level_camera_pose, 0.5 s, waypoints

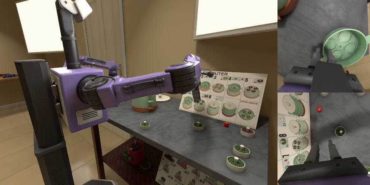R 321 261 724, 20 98 -8, -52 4 -85, 32. L -211 300 1074, 0 100 0, -98 0 -21, 26. Base. Camera 396, -1 28 96, 100 4 0
R580565431520598492448504415032 L447575519500600500402500479026 B500500500

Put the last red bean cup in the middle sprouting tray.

R620576397534593491472501404032
